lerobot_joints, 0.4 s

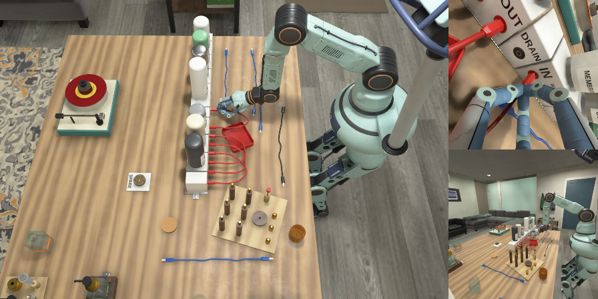R joints 6 50 124 -2 -54 60, 539 -58 47, 80 -7 -60, 23 -88 41, 0, tips 0 -6 144, 5 3 142, -7 4 140. Torso joints 285. Base. Camera 505 965 1469, 1 -50 -87, -100 -1 0
{"j1.pos": 6.1, "j2.pos": 50.0, "j3.pos": 123.9, "j4.pos": -1.7, "j5.pos": -54.3, "j6.pos": 60.3, "grip.pos": 0, "thumb_x.pos": 0.0, "thumb_y.pos": -6.0, "thumb_z.pos": 143.8, "index_x.pos": 4.6, "index_y.pos": 3.3, "index_z.pos": 141.9, "middle_x.pos": -6.6, "middle_y.pos": 4.2, "middle_z.pos": 140.0, "t1.pos": 285.2, "forward.pos": 0.0, "left.pos": 0.0, "turn_left.pos": 0.0}

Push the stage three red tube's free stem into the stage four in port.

{"j1.pos": 5.9, "j2.pos": 51.1, "j3.pos": 120.5, "j4.pos": -1.7, "j5.pos": -53.2, "j6.pos": 60.4, "grip.pos": 0, "thumb_x.pos": 0.0, "thumb_y.pos": 6.0, "thumb_z.pos": 137.4, "index_x.pos": -4.1, "index_y.pos": -2.4, "index_z.pos": 137.3, "middle_x.pos": 11.9, "middle_y.pos": -6.2, "middle_z.pos": 124.7, "t1.pos": 285.5, "forward.pos": 0.1, "left.pos": 0.0, "turn_left.pos": 0.0}
